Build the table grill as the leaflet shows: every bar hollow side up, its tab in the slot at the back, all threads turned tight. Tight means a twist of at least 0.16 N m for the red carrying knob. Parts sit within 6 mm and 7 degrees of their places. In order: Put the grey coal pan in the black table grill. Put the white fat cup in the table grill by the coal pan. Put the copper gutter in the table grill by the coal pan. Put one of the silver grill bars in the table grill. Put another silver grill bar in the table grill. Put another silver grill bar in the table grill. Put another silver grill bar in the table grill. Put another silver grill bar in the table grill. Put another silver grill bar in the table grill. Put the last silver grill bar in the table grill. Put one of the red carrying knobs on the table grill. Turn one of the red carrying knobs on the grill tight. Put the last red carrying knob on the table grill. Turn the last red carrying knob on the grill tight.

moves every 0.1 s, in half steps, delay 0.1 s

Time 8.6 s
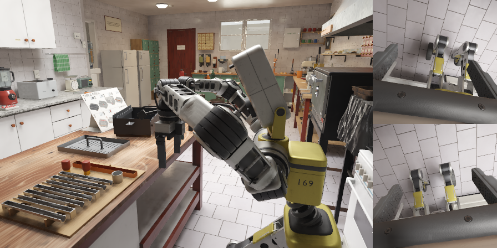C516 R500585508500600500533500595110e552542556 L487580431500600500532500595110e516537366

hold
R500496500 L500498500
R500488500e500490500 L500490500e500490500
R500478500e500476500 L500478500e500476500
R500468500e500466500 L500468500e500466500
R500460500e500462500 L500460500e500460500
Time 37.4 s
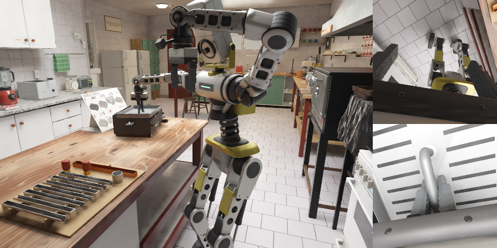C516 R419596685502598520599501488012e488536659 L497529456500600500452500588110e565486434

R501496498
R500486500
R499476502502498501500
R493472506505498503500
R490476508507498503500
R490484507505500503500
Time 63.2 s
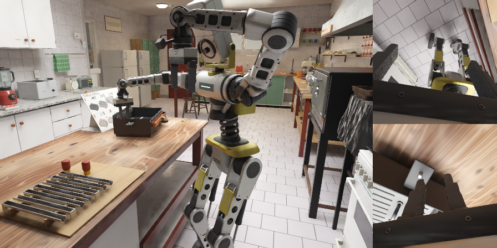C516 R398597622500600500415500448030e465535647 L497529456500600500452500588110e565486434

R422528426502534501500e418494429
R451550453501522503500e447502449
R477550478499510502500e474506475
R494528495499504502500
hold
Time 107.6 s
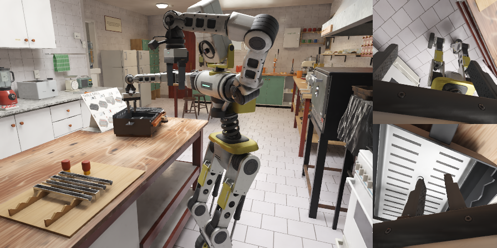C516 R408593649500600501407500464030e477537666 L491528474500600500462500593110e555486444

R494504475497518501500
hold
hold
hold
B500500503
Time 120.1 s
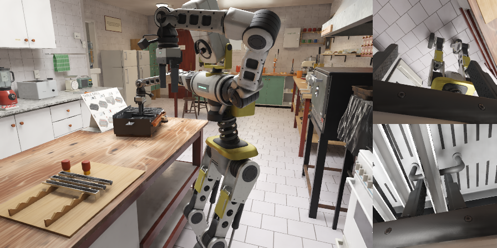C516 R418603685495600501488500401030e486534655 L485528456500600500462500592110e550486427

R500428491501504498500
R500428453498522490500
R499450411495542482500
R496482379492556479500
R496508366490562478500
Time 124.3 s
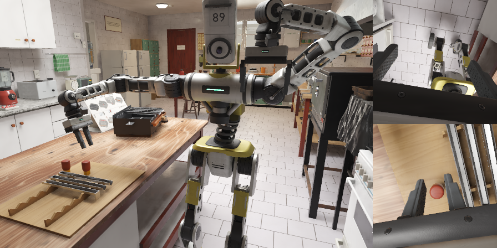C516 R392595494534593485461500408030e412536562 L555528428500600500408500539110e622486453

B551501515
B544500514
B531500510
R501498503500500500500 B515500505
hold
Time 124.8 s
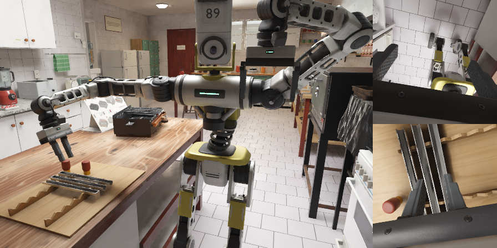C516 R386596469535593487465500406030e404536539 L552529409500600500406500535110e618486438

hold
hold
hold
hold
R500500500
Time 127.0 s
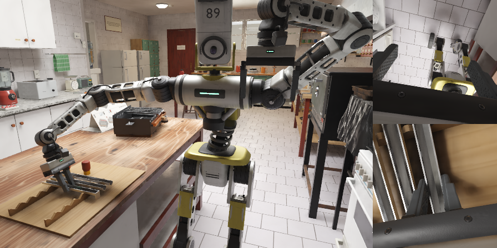C516 R387626466535593487466500406022e402544529 L552528410500600500406500535110e618486438

R497428503500502500500
R485412528500520500500
R473416558498540499500
R461438583498556499500
R455460598499566497500
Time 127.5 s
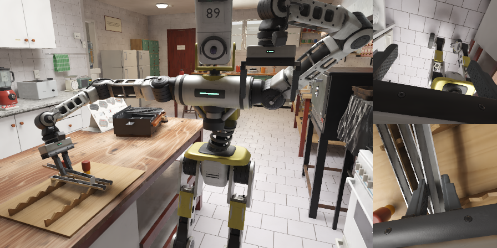C516 R383607474531593480447499415022e406533545 L552528410500600500406500535110e618486438

R449474604499570497500e543456579
R449474606498570499500e546462572
R449474606500570500500e548466564
R448474608500570500500e545470554
R448474608498570499500
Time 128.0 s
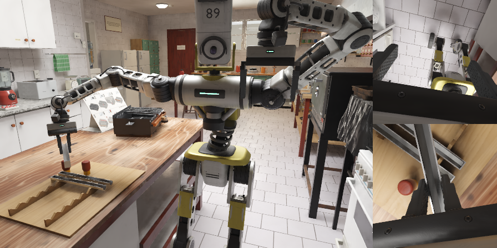C516 R369600503513592464406500466022e418523563 L552528410500600500406500535110e618486438

R447474610498570499500
R447474610500570500500
R447474610500570500500
R446474612500570500500e527488519
R448472612499570502500
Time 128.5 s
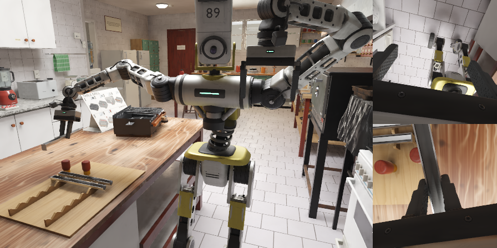C516 R354593533487592462405500532022e427517571 L552528410500600500406500535110e618486438

R450474613499568502500
R450474612499568502500
R456478594499558502500
R466482573500544500500
R483490541500526500500
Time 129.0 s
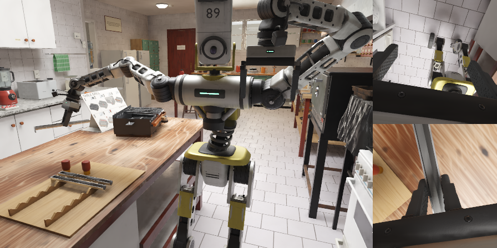C516 R341586561467591475440500580022e428515570 L552528410500600500406500535110e618486438

hold
hold
hold
hold
B500500494
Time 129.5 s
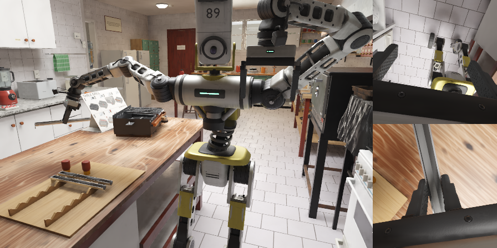C516 R340586564465591478446500584022e428514570 L552528410500600500406500535110e618486438

B500500482
B500500469
R500500504 B500500458
L498500499 B500500448
B500500439
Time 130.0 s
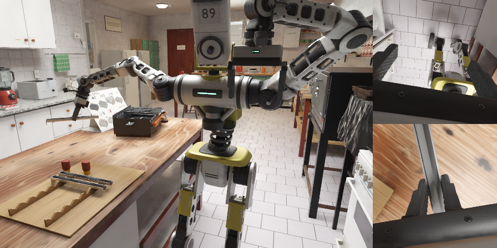C516 R348586588463591482457500590022e436515583 L539528408500600500411500546110e608486428

R502498501 B500500432
B500500427
B500500424
L500500500 B500500423
B500500425
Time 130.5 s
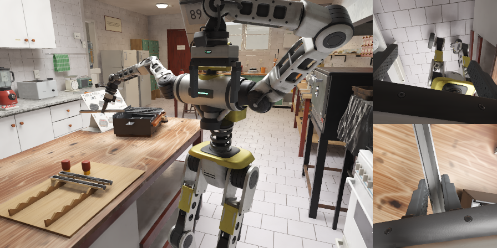C516 R374586631460591492480500598022e455515602 L514528409500600500426500567110e588486413

B500500428
B500500433
B500500441
B500500450
R498498499 B500500461
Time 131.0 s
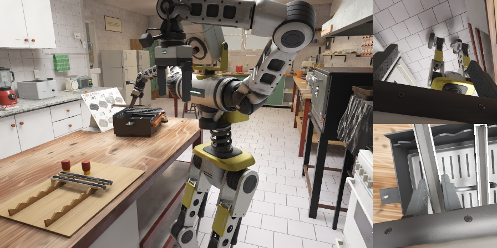C516 R409586667459591502505500600022e482515619 L490528417500600500445500583110e561486401

B500500472
L503500499 B500500485
R497500497
hold
hold
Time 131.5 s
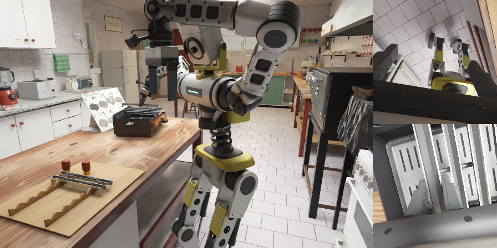C516 R420586674459591505512500599022e491515623 L484528420500600500451500587110e552486399

hold
hold
R497520497
R493542497499498502500
R487548499
R488542501
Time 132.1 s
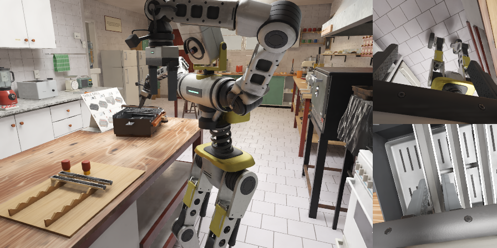C516 R419590674459591504512501599022e490517623 L484528420500600500451500587110e552486399

R491536500
R496532500
R497530501
R500526500
R502516501
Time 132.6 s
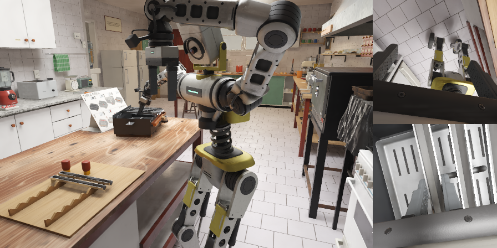C516 R417602674458591504511501599022e486523624 L484528420500600500451500587110e552486399

hold
hold
hold
R500502500500500500510
R500502500500500500508
hold
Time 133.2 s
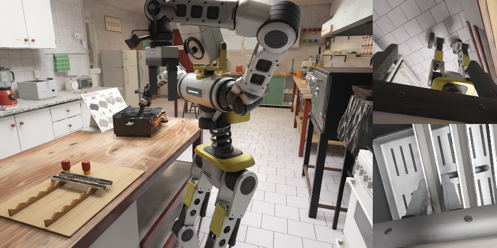C516 R417603674459591505512500599032e486524624 L484528420500600500451500587110e552486399

hold
R498480499
R500444500
R499424478499490497500e521458492
R493432435499472497500e531456490
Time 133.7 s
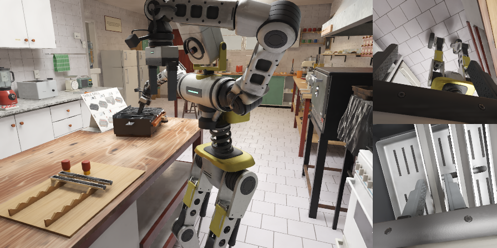C516 R417595674459591504511500599030e488518624 L484528420500600500451500587110e552486399

R485460398499458497500e529460489
R484492378500448496500e521472492
R482512368500442496500e509484495
R483518366502442496500e499492497
R483518364503442495500e492496498
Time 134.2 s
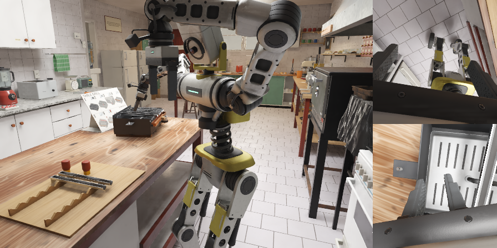C516 R414589647463592489473500596030e493511622 L484528420500600500451500587110e552486399

R484516367503442495500
R484518367502442496500
R486520368502442496500
R485518370502442496500e455516501
R485516370503442497500e449522501
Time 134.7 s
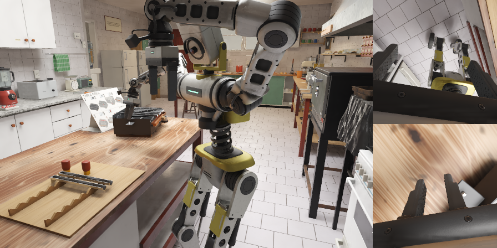C516 R409594608479594475423500564030e484511621 L484528420500600500451500587110e552486399

R485516370503442497500e439528498
R487518371503444497500e432536495
R485518372504444500500e425550491
R485516372504442500500
R484516373504442500500
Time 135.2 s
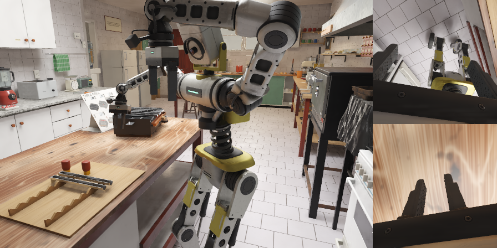C516 R406599576494596472402500520030e470519620 L484528420500600500451500587110e552486399

R486518374504444500500
R486516374504444500500
R484516373504444502500
R482518373504442502500
R482516373505442504500e417574393
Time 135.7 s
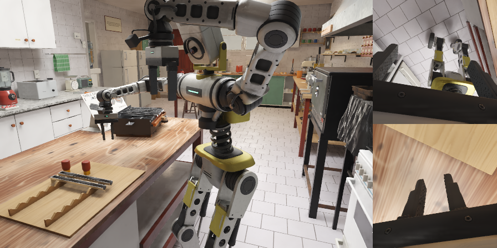C516 R401604538510597478408500461030e441549602 L484528420500600500451500587110e552486399

R484516373505444504500e426554384
R484516373503444503500e436540376
R483518375503442503500
R484518378502444505500
R486516388502450505500
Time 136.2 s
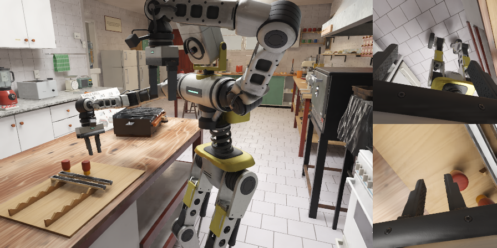C516 R397608504516598489441501419030e425560568 L484528420500600500451500587110e552486399

R487512404500456504500
R490508436501470503500
R495504473499488502500
hold
R499502502
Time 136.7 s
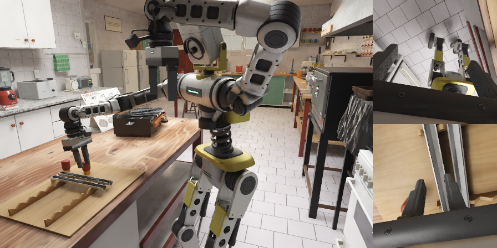C516 R394610486517598494466500406030e422559551 L484528420500600500451500587110e552486399

hold
R499518497
R495550491
R496570489
R499568493
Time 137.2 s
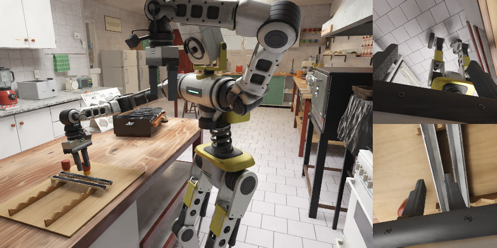C516 R394617485517598494466500406030e424562549 L484528420500600500451500587110e552486399

R498550499
R500522500
R500504500499500502470
hold
hold
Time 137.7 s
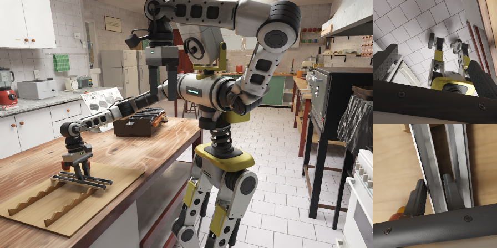C516 R394626485516599494466500406022e425565548 L484528420500600500451500587110e552486399

hold
R500480500
R500444500
R499406502
R502384510
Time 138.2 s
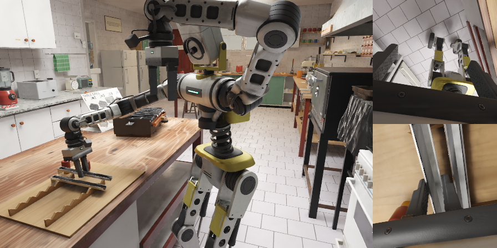C516 R394618485516599494466499406022e424563549 L484528420500600500451500587110e552486399

R506394540
R510428582501496498500
R516460613501494498500
R518476627
R519482630502496501500
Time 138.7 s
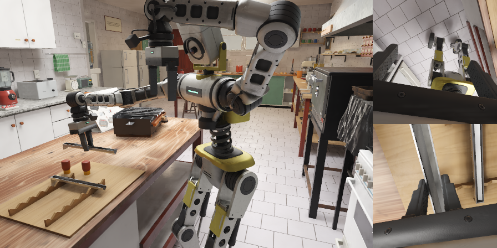C516 R397597507515599494468499405022e424554572 L484528420500600500451500587110e552486399

R519484630502494501500
R519484630501494498500
R521484631501494498500
R519484630500494500500
R520484628502494501500
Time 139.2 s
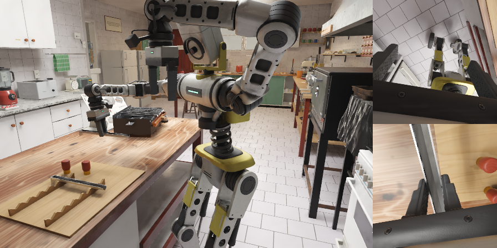C516 R401593542515599495473499404022e438546601 L484528420500600500451500587110e552486399

R518484627502496501500
R518484627500496500500
R519482630500494500500
R520482628502494501500
R518482627502496501500
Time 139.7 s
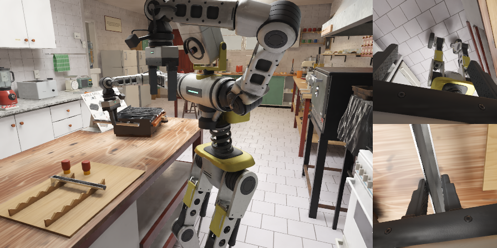C516 R407588577514599496478500402022e460530618 L484528420500600500451500587110e552486399

R516484627502496501500e564460523
R518484627502494501500
R518482627500494500500
R520482628500496500500
R518484627501496503500
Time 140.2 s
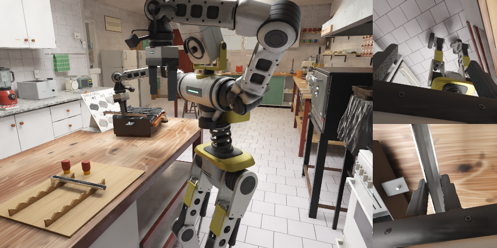C516 R411584612514599497482499402022e475520622 L484528420500600500451500587110e552485399

R518484627501494503500
R518482627502494501500e510502502
R518496623502494501500
R515522611
R510548582502496501500
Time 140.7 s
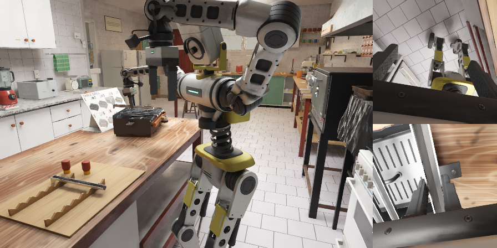C516 R416583645513599497487499401022e476521622 L484528420500600500451500587110e552486399

R504566539
R499558511
R498530499
hold
hold
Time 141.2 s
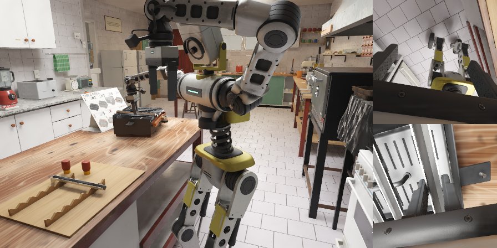C516 R417594651513599498488500401022e474524622 L484528420500600500451500587110e552486399

hold
R491508500
R484518501
R487526500501500498500
R496526500
R500526500
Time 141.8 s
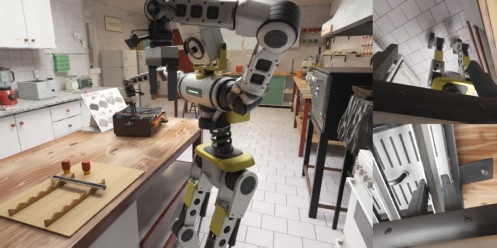C516 R414598651513599498488500401022e470526621 L484528420500600500451500587110e552486399

R502522501
R500514500
hold
hold
R500500500500500500510
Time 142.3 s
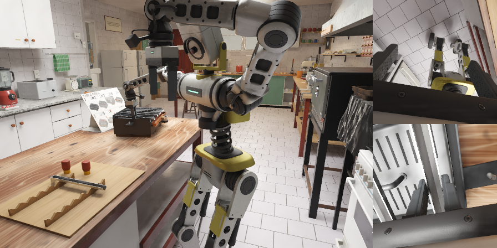C516 R414603651513599499488500401022e469527621 L484528420500600500451500587110e552486399

R500500500500500500508
hold
hold
R499494497
R499462497
R499430493
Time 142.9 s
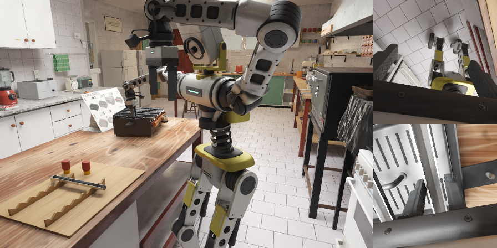C516 R414599651513599499488500401030e470526621 L484528420500600500451500587110e552486399

R496426461499502502500e531478505
R491444421499504502500e532482506
R485474389501504503500e524488505
R483502375501504503500
R481514370499506502500
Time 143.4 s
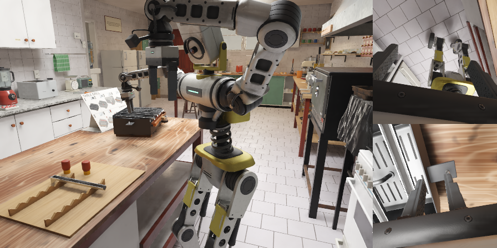C516 R411588629511599499486501401030e476521622 L484528420500600500451500587110e552486399

R484516369499506502500
R484518369499504502500
R484516369499504502500
R482516368498506504500
R483516371498506504500
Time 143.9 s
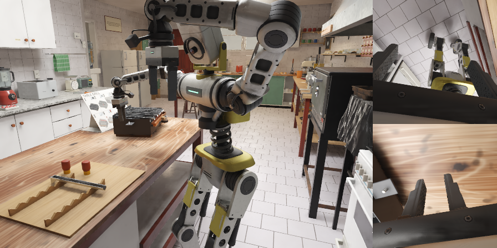C516 R407592593509600499481501402030e468525621 L484528420500600500451500587110e552486399

R483516371499506502500
R483516371501506503500
R483516371501504503500
R483514371499504502500
R483514371499506502500
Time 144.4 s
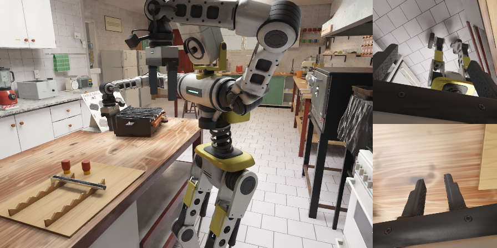C516 R403596561507600499477501403030e453535614 L484528420500600500451500587110e552486399

R483514371500506504500e423552424
R483516371500506504500e427542415
R483514371
R483516371501504503500
R483516371501506503500
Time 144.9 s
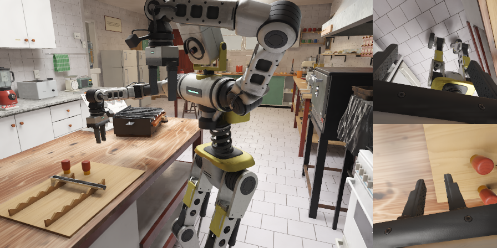C516 R398601523504600500472501404030e429551586 L484528420500600500451500587110e552486399

R484514369500506504500
R483514371500504504500
R484514373500504504500
R484514378499504502500
R486514392499504502500
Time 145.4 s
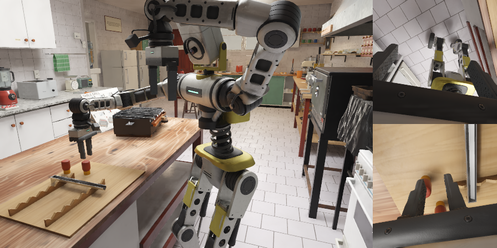C516 R394604488502600501467501406030e422556554 L484528420500600500451500587110e552486399

R489510415
R492506455498502504500
R495502487
hold
R499500502500500500500
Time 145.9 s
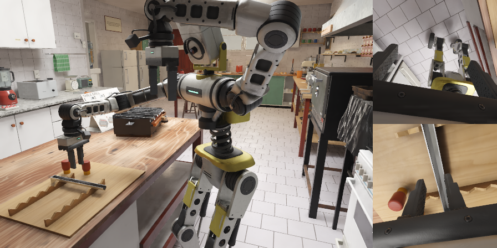C516 R392606476500600500465500406030e422556542 L484528420500600500451500587110e552486399

R500500500
R500504500
R497530497
R494556493
R492566494500498500500
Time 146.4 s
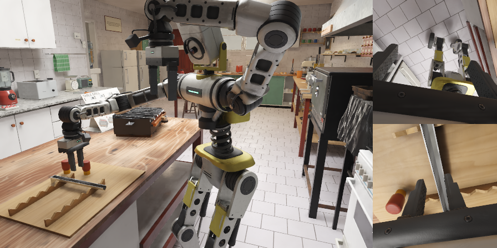C516 R391612476500600500465500406030e423558540 L484528420500600500451500587110e552486399

R495562497
R496556500500500500500
R497548501
R497530501
R499510502500500500470
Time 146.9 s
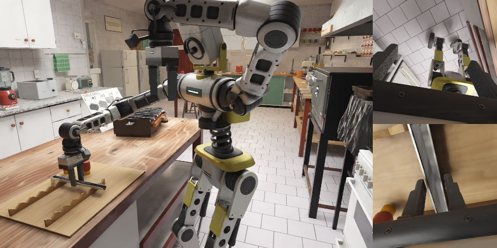C516 R390626475500600501466501406030e425563538 L484528420500600500451500587110e552486399

R500500500
hold
hold
R500492500
R500462500
R499428506
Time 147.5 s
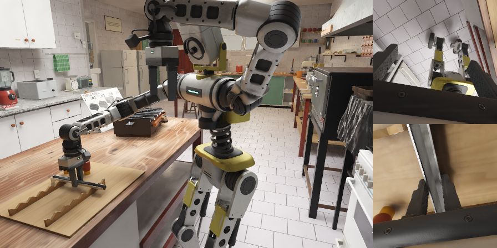C516 R390625475501600501466501406022e425563538 L484528420500600500451500587110e552486399

R504412535499498502500
R509418570
R516444602500496500500
R519468621501496498500
R520480628503496499500
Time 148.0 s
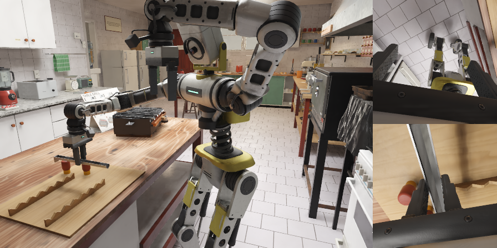C516 R392606489499600500468499405022e422556555 L484528420500600500451500587110e552486399

R520480628503496499500
R520480628501494498500
R522480629500494500500
R520480628500496500500
R520480628501496498500
